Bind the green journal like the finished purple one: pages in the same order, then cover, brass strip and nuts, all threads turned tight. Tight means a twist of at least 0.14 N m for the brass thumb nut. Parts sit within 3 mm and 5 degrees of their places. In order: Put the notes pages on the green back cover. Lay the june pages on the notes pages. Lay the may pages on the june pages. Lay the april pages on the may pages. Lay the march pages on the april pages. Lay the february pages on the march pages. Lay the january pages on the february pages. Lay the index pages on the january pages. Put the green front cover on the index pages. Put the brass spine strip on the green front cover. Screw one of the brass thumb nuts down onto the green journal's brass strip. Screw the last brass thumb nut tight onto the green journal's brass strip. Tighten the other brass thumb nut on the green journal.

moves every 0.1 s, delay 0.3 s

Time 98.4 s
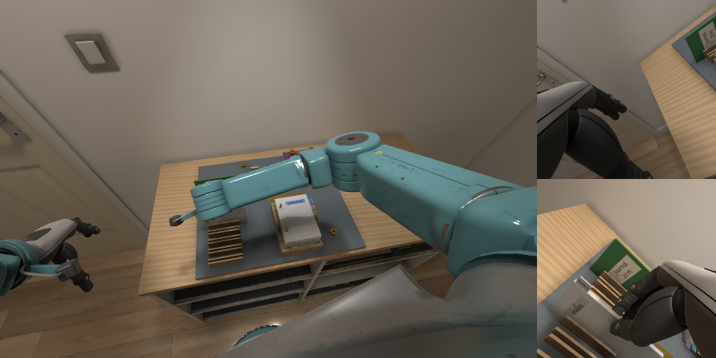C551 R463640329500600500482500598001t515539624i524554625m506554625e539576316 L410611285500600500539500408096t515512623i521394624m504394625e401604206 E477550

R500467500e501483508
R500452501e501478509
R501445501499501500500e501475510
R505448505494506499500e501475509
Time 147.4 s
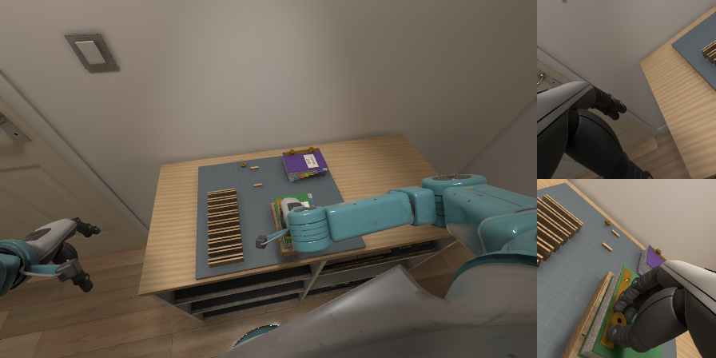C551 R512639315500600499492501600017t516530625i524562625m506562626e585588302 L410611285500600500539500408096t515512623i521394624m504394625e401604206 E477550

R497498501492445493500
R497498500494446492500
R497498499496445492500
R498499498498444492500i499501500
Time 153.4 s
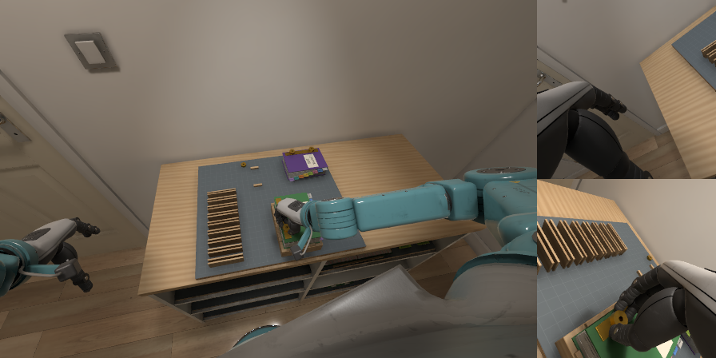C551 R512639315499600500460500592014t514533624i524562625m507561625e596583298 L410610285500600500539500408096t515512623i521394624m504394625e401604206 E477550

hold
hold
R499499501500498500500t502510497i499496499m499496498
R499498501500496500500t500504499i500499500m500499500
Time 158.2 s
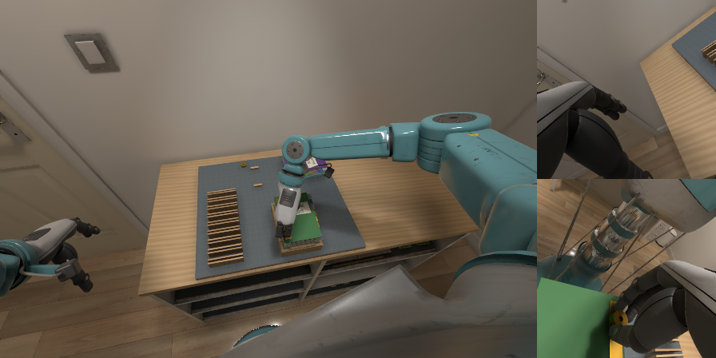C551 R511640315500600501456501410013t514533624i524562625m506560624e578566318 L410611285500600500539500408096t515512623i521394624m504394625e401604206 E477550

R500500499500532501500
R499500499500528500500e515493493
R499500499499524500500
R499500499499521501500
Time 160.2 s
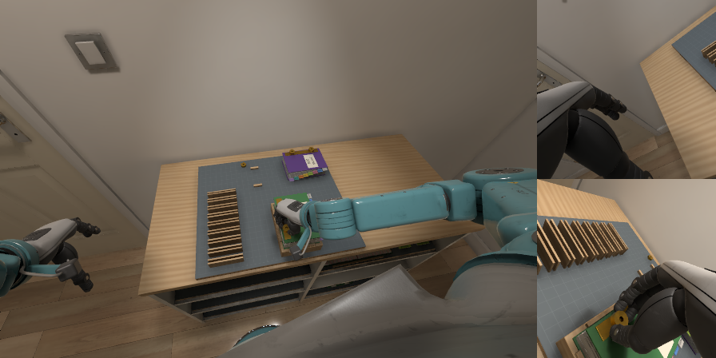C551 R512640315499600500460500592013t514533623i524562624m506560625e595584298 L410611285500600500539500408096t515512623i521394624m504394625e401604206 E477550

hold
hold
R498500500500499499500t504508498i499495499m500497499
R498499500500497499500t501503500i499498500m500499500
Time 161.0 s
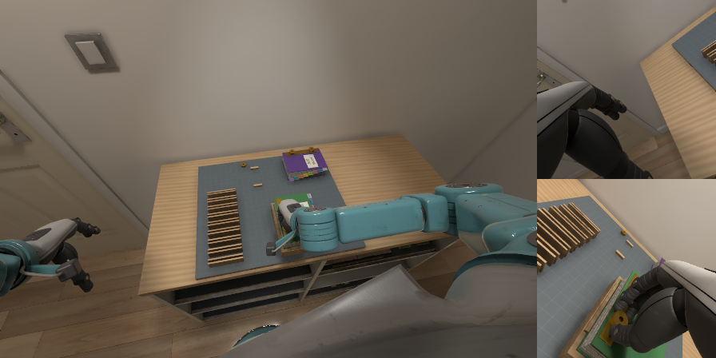C551 R512640314499600500478500597015t514532624i524563625m506561625e591588298 L410611285500600500539500408096t515512623i521394624m504394625e401604206 E477550

R499497502490445492500i500501500m500500499
R499497502492444490500i500499500
R498497501495444490500i500499500e489476522
R497498499497443491500t500499500m500502500
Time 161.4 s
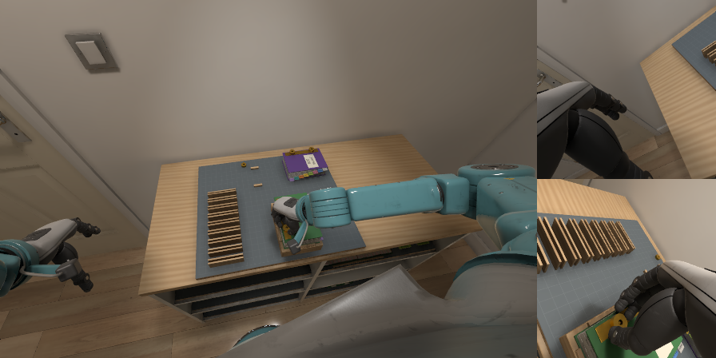C551 R511639314507599493434510575019t514530623i524564624m506564625e596579301 L410611285500600500539500408096t515512623i521394624m504394625e401604206 E477550

R498499499499443491500t500498501i500501501m500502501
R499499497500442492500t501498501i500502501
R500499497501442495500
R502500497501442497500
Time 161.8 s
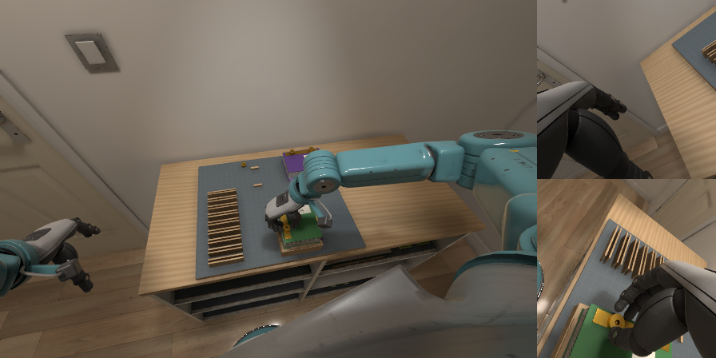C551 R511637315527596504404527491020t514530623i524564625m506565625e591568311 L410611285500600500539500408096t515512623i521394624m504394625e401604206 E477550

R503500498501441499500i500501500m501500500
R503500498499441500500
R503500500497442501500
R503501501495442500500e477496509
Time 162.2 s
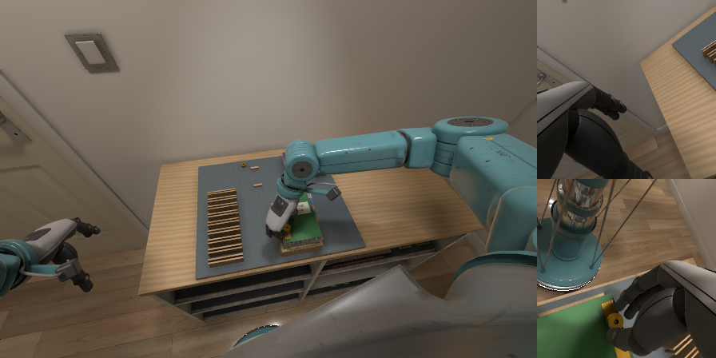C551 R511637314518595526446532422023t515528624i524565625m506566625e582567316 L410611285500600500539500408096t515512623i521394624m504394625e401604206 E477550

R502501502492442499500
R501501503491442497500
R500502503491443494500
R499502503492443492500e460496507
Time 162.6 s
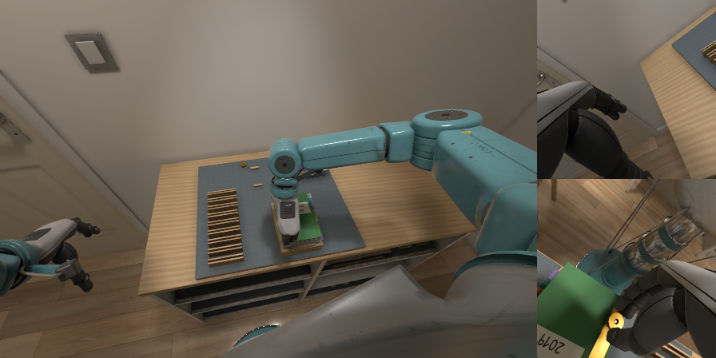C551 R512637314496596526514527405023t515528624i524566625m507566625e575566319 L410611285500600500539500408096t515512623i521394624m504394625e401604206 E477550

R498505502493443489500
R497507501495447489500e456489504
R498505501497467492500e471489502
Re489495500
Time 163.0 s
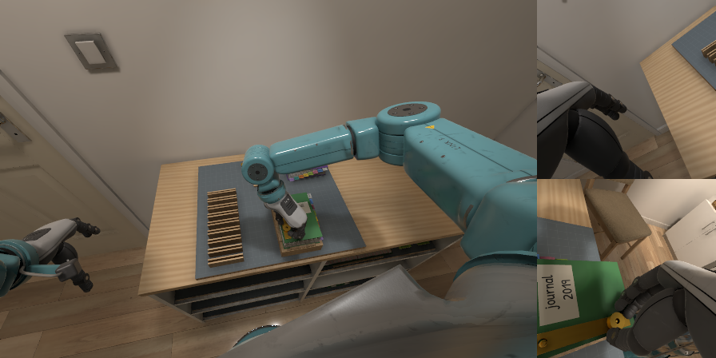C551 R512639315493600504589508455023t515528624i524566625m507566625e556564323 L410611285500600500539500408096t515512623i521394624m504394625e401604206 E477550

R500500500500499500500
hold
Rt500503500i500497500m500497500
R500500499500501500500t500505500i500495500m500495500
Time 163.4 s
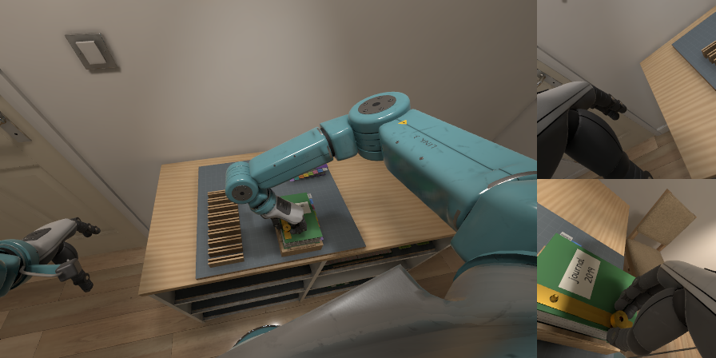C551 R511640315500600500599500483023t515528624i524566625m507566625e548562323 L410611285500600500539500408096t515512623i521394624m504394625e401604206 E477550

R501501499500503500500i500495500m500495500
R501501499500504500500t500501500i500499500m500499500
R500501499500505500500t501505498i499499499m499497498
R500500499500507500500t501510496i499497498m499495497
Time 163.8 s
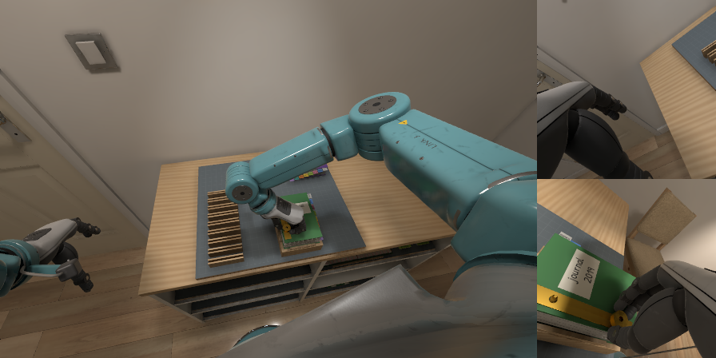C551 R511640315500600500598500482018t515531624i524563626m507563626e548562323 L410611285500600500539500408096t515512623i521394624m504394625e401604206 E477550

R500500500500513501500t501513496i499495498m499493497
R500500500500530501500t501512497
R499500499499547501500m499491496
R499500499499556501500m499491496e524505499
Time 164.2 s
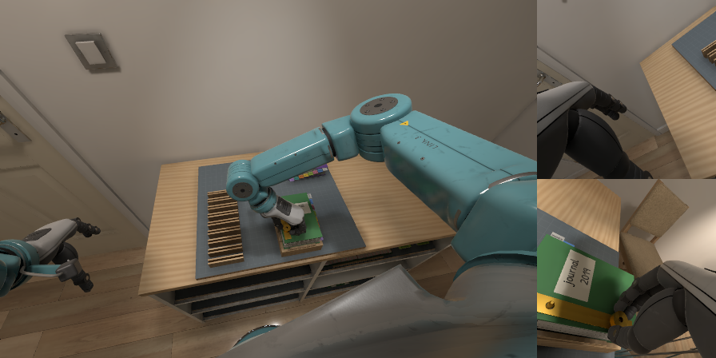C551 R512640315500600501596500473017t515531624i523561625m507564626e549563323 L410611285500600500539500408096t515512623i521394624m504394625e401604206 E477550

R498501498499558501500m498489496
R495501496499559502500
R494501497500559502500i500499500m497488496
R495503500501559501500e545501490
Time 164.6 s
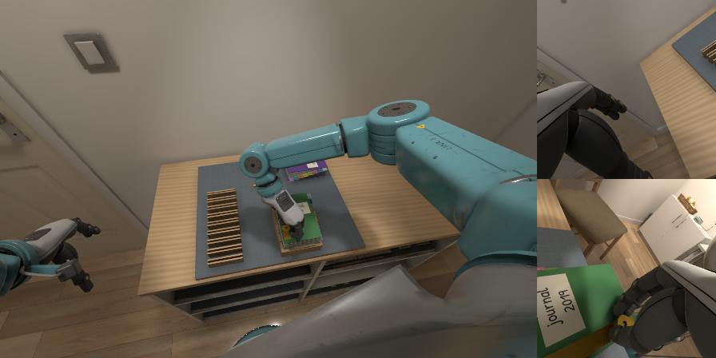C551 R513640316501600501558500418016t514533624i523558624m509569627e556565322 L410611285500600500539500408096t515512623i521394624m504394625e400604206 E477550

R496505501500558502500t501503499e546499487
R498502502500556502500i500500501e546497484
R499501503501552501500t498501500m499493498
R498501505501546501500i500501501
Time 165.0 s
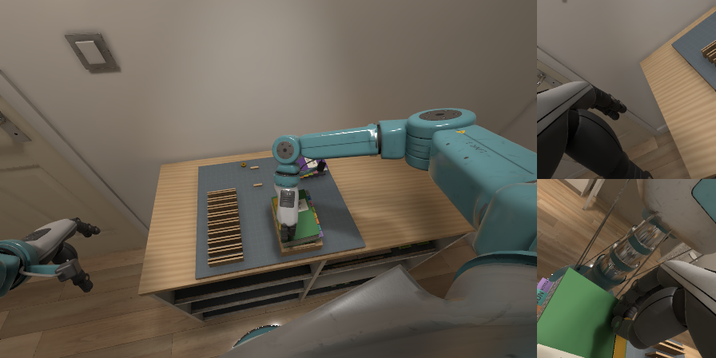C551 R512640314501600500477500403002t518543621i523556623m507562624e573566320 L410611285500600500539500408096t515512623i521394624m504394625e401604206 E477550

R497500505501540502500t497502500m499491498
R497500506501534501500t496503499i500499499
R498500506501529501500t495504499
R498500506501525501500i500499500e511493494
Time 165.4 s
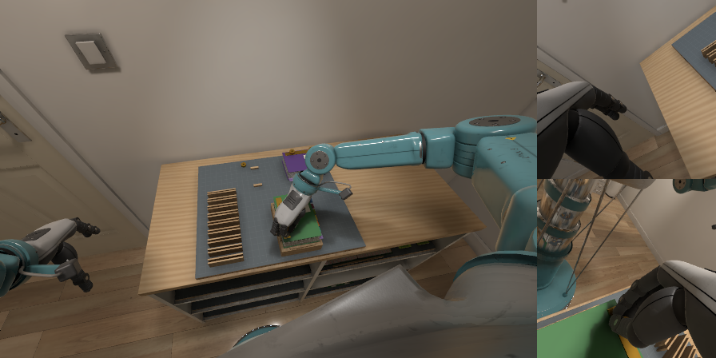C551 R512640314500600500415500447002t522541622i523556624m506561625e594564311 L410610285500600500539500408096t515512623i521394624m504394625e400604206 E477550

R499500505501522501500t494504499
R500500505501520501500t494504499
R500500505501519500500t494503499m500493498
R501500505501518500500t493501499i500501500m500494498
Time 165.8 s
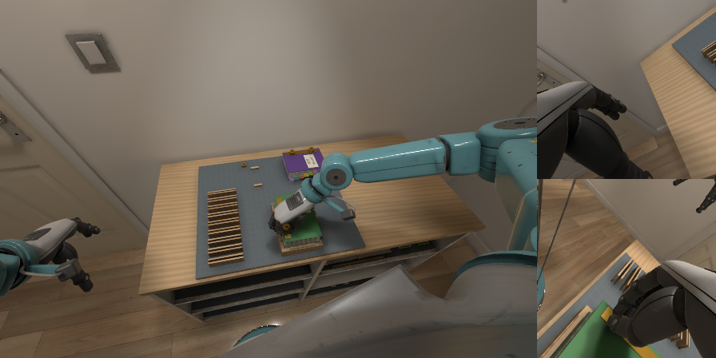C551 R512640314500600500402500479003t523541622i523555624m506562625e598563309 L410611285500600500539500408096t515512623i521394624m504394625e401605206 E477550

R501500505501519500500t493499500m500495498
R501500504501520500500t493498501i501503501
R501500504501522500500m500496499
R502501504501524500500t495502499i500501500m500495498
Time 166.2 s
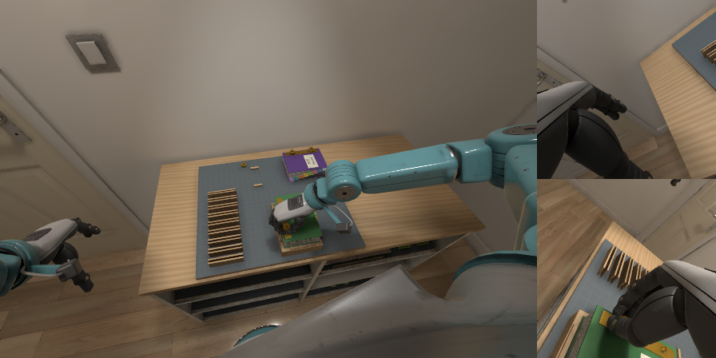C551 R512640314500600500400500510005t522539623i523555624m507562626e602564305 L410611285500600500539500408096t515512623i521394624m504394625e401604206 E477550

R502501504501527500500t495502499m499496499
R502501503501531499500t496501499
R502501503501535499500t497502499
R503501504501539500500t497505499i500499500m499492497e488524496
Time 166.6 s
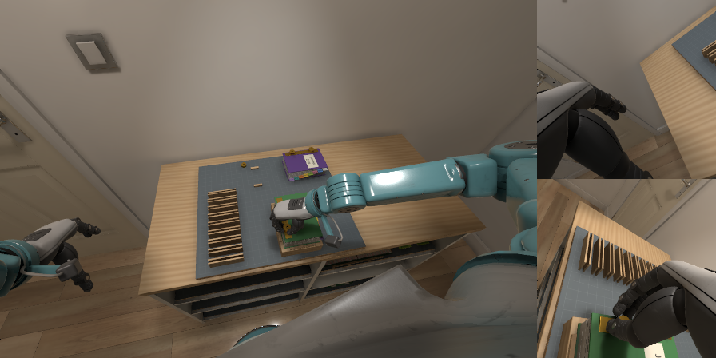C551 R511640314499600500410499543008t520536624i523557624m507562626e603569301 L410611285500600500539500408096t515512623i521394624m504394625e401604206 E477550

R504501504501542500500t498508498i500498500m499490496
R506502505500544499500t499508498i500497500m499489496
R507502504500543498500t499504499i500499500
R509503503500528497500t498492502i501504501m498494498
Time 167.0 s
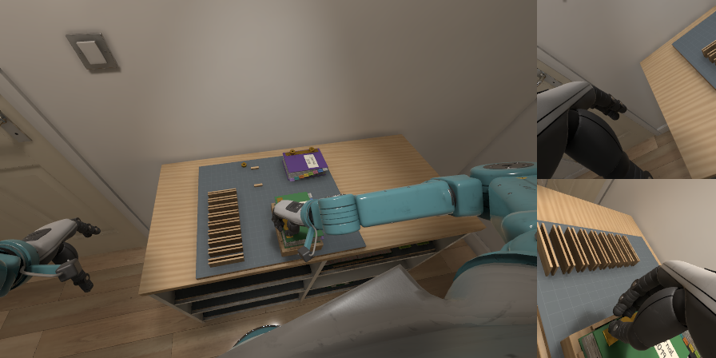C551 R510639314498600500445499583007t517539623i523556624m508565627e598580299 L410611285500600500539500408096t515512623i521394624m504394625e401604206 E477550

R511505502500512497500m497494497
Rt499492502m496493497
Rt500498501m496492497
R511506502m496491497
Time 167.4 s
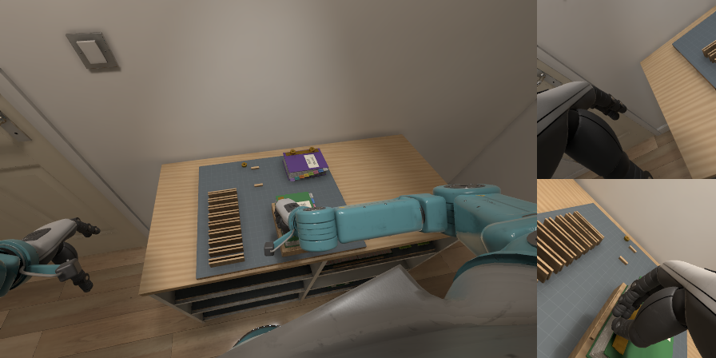C551 R510639314497600500480499598007t515539623i524557625m509564627e590589298 L410611285500600500539500408096t515512623i521394624m504394625e401604206 E477550

Rt500497500i500503500m496493497
R512505502500501497500t500494500i500507500m496497497
R512505501500499496500m496498497
R512504501499496496500m496499498
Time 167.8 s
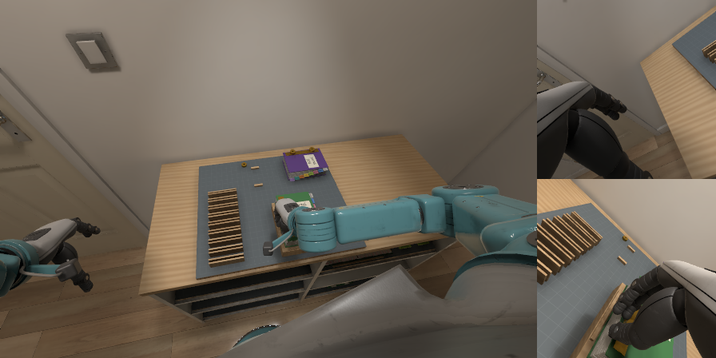C551 R509638314496600501480499598013t515534625i524560625m508563626e590590298 L410611285500600500539500408096t515512623i521394624m504394625e401604206 E477550

R511503502498490496500
R511502503495472494500m497498500e521471509
R510502503491455492500e524458515
R508501503490447490500t496498499m498500501
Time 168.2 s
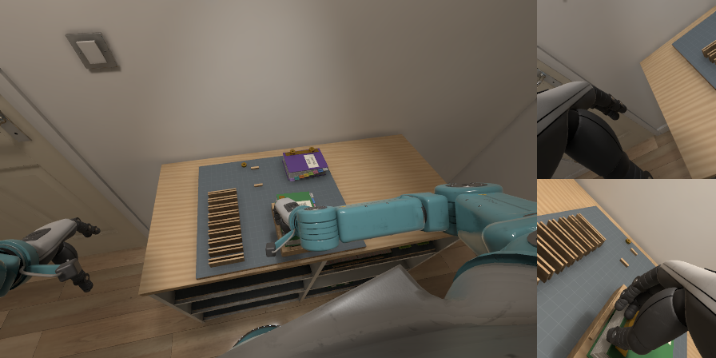C551 R510638314498600500471499596022t516528625i524566625m506565623e592587298 L410611285500600500539500408096t515512623i521394624m504394625e401604206 E477550

R505501504492445489500t490495500
R502499504495444489500t494496500m499499501
R500498501498443490500t499499500m501498500
R498498498500443492500m502501501
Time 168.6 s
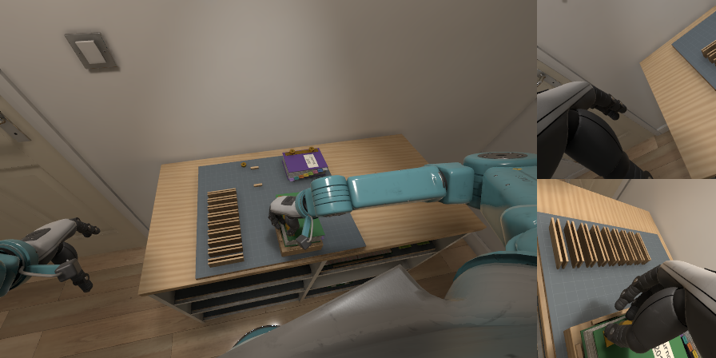C551 R511638314514599492415517551024t516528624i524566625m503567625e597572305 L410610285500600500539500408096t515512623i521394624m504394625e401604206 E477550

R498498497501443493500m503502500
R500499497501442494500
R501499497501441497500
R502500498500441499500
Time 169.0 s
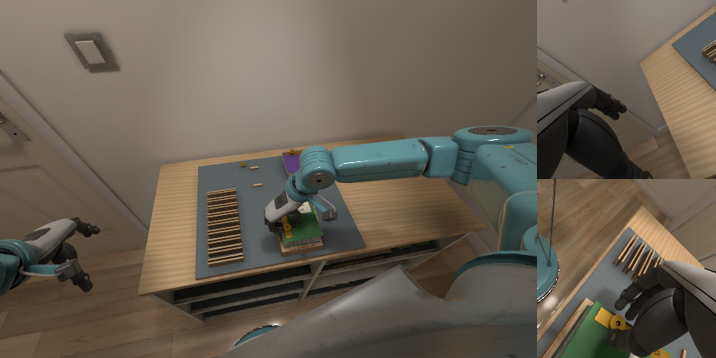C551 R511637314527596507406528481024t515527624i524566625m504565625e591568311 L410610285500600500539500408096t515512623i521394624m504394625e401604206 E477550

R503500499499441500500e480495510
R503501500497442501500
R503501501495442501500
R503501502493442499500
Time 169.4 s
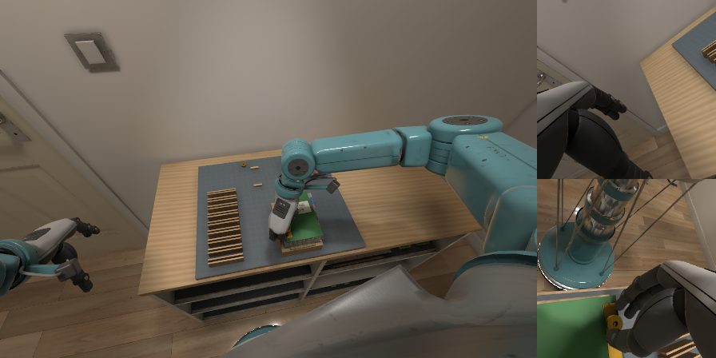C551 R512637314512595529464531412024t515527624i524566625m506566625e580566318 L410610285500600500539500408096t515512623i521394624m504394625e401604206 E477550

R501501503492442497500e468496509
R499502503491443494500
R499502503491443492500
R498505502493443489500e458497504
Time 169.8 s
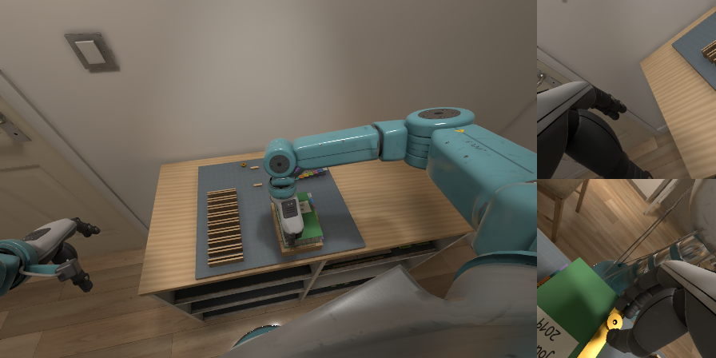C551 R512637314492597522534523409024t515527624i524566625m506566625e572566320 L410610285500600500539500408096t515512623i521394624m504394625e401604206 E477550

R498507501495447488500e456489504
R498505501497467492500e471489502
hold
R501500500500499500500
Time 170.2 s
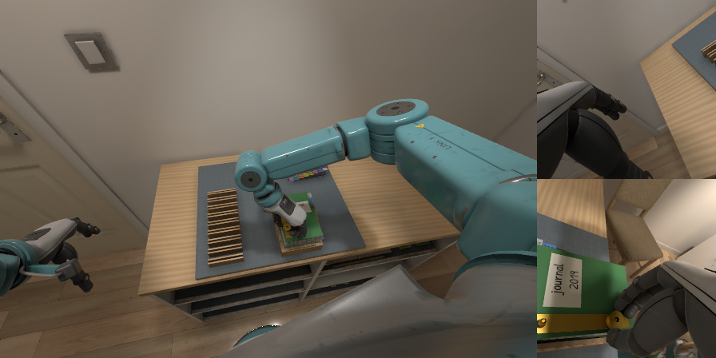C551 R512639315495600502593505465024t515527624i524566625m506566625e556564323 L410611285500600500539500408096t515512623i521394624m504394625e401604206 E477550

hold
Rt500502500i500498500m500498500
R500500500500501500500t500504500i500496500m500496500
R501500501500503500500i500496500
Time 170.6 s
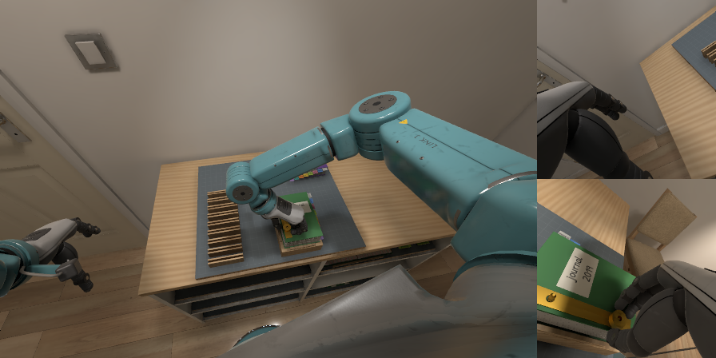C551 R512640315500600500599500483024t515527624i524566625m506566625e548562323 L410611285500600500539500408096t515512623i521394624m504394625e401604206 E477550

R501501501500504500500t500504500i500496500m500496500
R500501500500505500500t500499500i500498500m500499500
R500500500500507500500t501503499
R500500500500513500500t501507498i499497499m500498499
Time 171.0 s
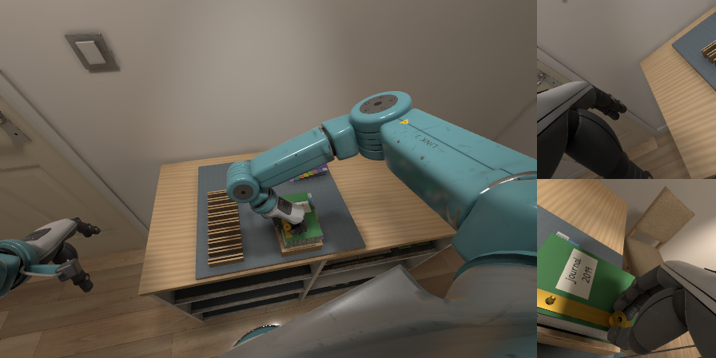C551 R512640315500600500598500480018t515530624i524562625m506562625e549562323 L410611285500600500539500408096t515512623i521394624m504394625e401604206 E477550

R500500500500530501500t501506498i499498499m500498499
R500500500500547501500t500505499
R500500500500555500500i499497499e524506498
R500500500500557500500t501506499i499496499m500498499
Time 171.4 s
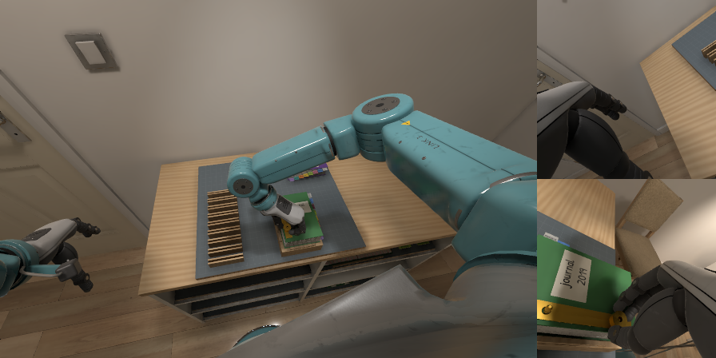C551 R512640315500600500593500464015t515532624i524562625m506562625e550563323 L410611285500600500539500408096t515512623i521394624m504394625e401604206 E477550

R500500500500557501500t502508498i499496499
R501500500499557501500m500497499e542502493
R500500500499557501500i499496499
R499500500500557500500t503509498m500495498
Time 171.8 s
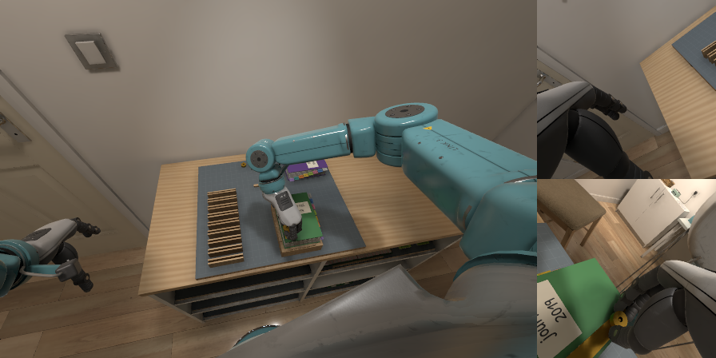C551 R512640315500600501538501407015t514532624i524562625m506561624e560565322 L410611285500600500539500408096t515512623i521394624m504394625e401604206 E477550

R500500500500554500500t502507499m500496499e546496485
R501500500500550501500
R500500500500544501500t501507498
R500500500500539501500t501508497i499496499m500495498
